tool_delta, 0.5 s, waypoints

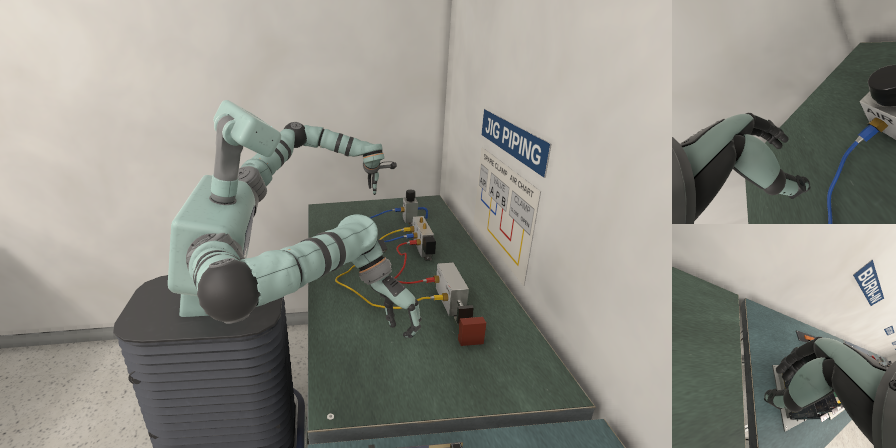R 101 567 670, -1 100 0, 75 0 -66, 25, tips 13 20 105, 17 58 105, 3 58 105. L 118 631 1579, 1 100 0, 6 0 -100, 53, tips 13 -7 104, 18 -72 105, 3 -72 105. Base. Camera 781, -2 44 90, 100 5 0

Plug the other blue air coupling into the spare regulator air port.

R500500500500500500499t500500500i500500500m500500501 L456500459500499500499t500500500i500499500m500500500 B500500500
